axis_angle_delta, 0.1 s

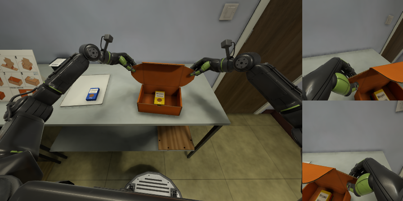R 614 -158 1013, 1 71 -71, 100 -2 0, 15, tips 15 32 124, 21 62 125, 4 61 125, -12 62 121, -28 63 109. L 621 155 1013, -2 -71 -70, -100 3 0, 14, tips 15 -32 125, 21 -61 125, 4 -61 125, -13 -61 122, -28 -63 109. Base. Head 6 49. Camera 101 8 1348, 66 7 -75, 10 -99 0

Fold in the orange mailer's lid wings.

right position: 0.0 0.0 0.0; gripper: 0.7; thumb: 0.0 0.4 0.0; index: 0.0 -0.4 0.0; middle: 0.0 -0.5 0.0; ring: 0.0 -0.5 0.0; little: 0.0 -0.6 0.0
left position: 0.0 0.0 0.0; gripper: 0.6; thumb: 0.0 -0.5 0.0; index: 0.0 0.5 0.0; middle: 0.0 0.5 0.0; ring: 0.0 0.5 0.0; little: 0.0 0.4 0.0
base: 0.0 0.0 0.0
